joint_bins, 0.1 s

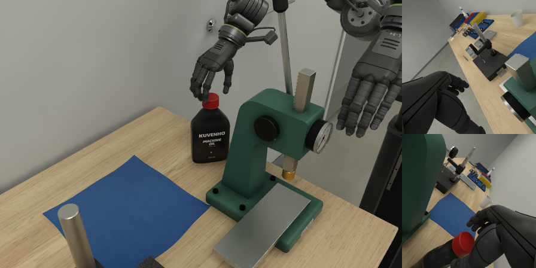R joints 25 125 -38 135 70 -27 55, 401 -393 1089, 13 1 -99, 99 -6 13, 60, tips 13 3 104, 18 76 106, 3 75 105, -10 76 102, -24 78 91. L joints 142 6 -113 98 103 -68 86, 470 -66 1218, 0 0 -100, -100 0 0, 81, tips 13 10 103, 18 -89 104, 3 -90 105, -11 -90 102, -24 -88 86. Torso joints 757. Camera 964 60 1513, -60 -53 -60, -66 75 0

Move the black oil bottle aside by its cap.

128 125 127 128 124 126 130 190 128 128 128 128 128 128 128 128 128 128 128 128 128 128 128 128 128 128 128 128 128 128 255 128 128 128 128 128 128 128 128 128 128 128 128 128 128 128 128
